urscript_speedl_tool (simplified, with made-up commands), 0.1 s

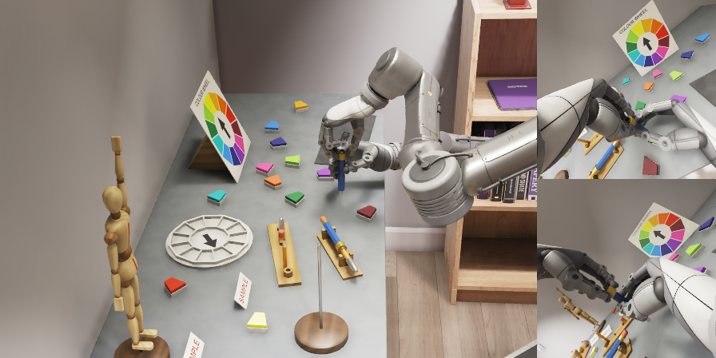R 115 922 1541, -52 -7 -85, -84 -9 53, 8, tips 16 37 134, 25 61 136, 7 61 135, -11 59 131. L 115 880 1535, -2 100 -1, 99 2 -14, 13, tips 16 -35 135, 26 -65 136, 7 -64 136, -11 -43 72. Base. Camera 1025, -3 52 85, 100 5 0

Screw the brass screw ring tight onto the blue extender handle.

right: speedl(in_tool([0.000, 0.000, 0.000, 0.00, 0.00, 0.00]), a=5)
right: rq_move(255)
right: set_thumb([0.000, 0.000, 0.000])
right: set_index([0.000, 0.000, 0.000])
right: set_middle([0.000, 0.000, 0.000])
right: set_ring([0.000, 0.000, 0.000])
left: speedl(in_tool([-0.005, -0.001, 0.005, 0.00, -0.01, 1.96]), a=5)
left: rq_move(255)
left: set_thumb([0.005, -0.040, -0.004])
left: set_index([-0.004, 0.027, -0.009])
left: set_middle([0.000, 0.000, 0.000])
left: set_ring([0.000, 0.000, 0.000])
set_base([0.000, 0.000, 0.00])
